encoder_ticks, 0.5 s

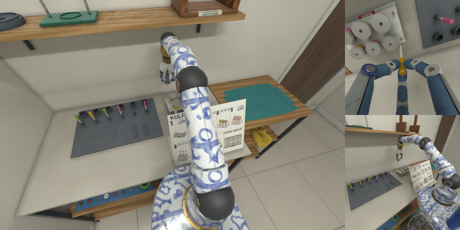R joints 1 48 1 49 0 73 -44, 704 -1 245, 17 1 -99, 71 70 13, 8, tips 0 -13 146, 10 5 147, -10 6 147. Torso joints 594. Base. Head -14 50. Camera 15 133 764, 62 -15 -77, -23 -97 0
2060,2600,2064,2608,2044,2874,1545,8,0,-13,146,10,5,147,-10,6,147,594,0,0,2048,1894,2620

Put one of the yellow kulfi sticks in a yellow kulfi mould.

2183,2679,2062,2457,2057,2949,1453,0,0,-5,142,-1,-1,140,1,-1,140,594,0,0,2048,1894,2620
